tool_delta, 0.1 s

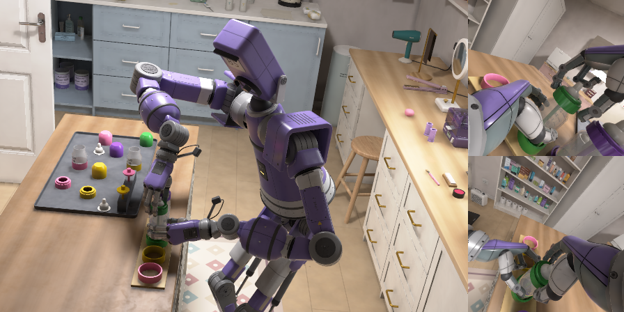R -126 1011 1592, 0 100 1, -39 1 -92, 58, tips 15 9 124, 24 82 125, 6 83 125, -10 40 63. L -121 1076 1589, -72 31 63, 66 1 75, 49, tips 15 -15 124, 24 -79 125, 7 -79 125, -10 -42 56. Base. Camera 1155, 5 46 89, 99 -10 0

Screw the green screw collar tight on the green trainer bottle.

R499501499500501455499t500501500i500501500m500500500r500500502 L500500500500500500485t503465490i498519496m499519495r500501500 B500500500
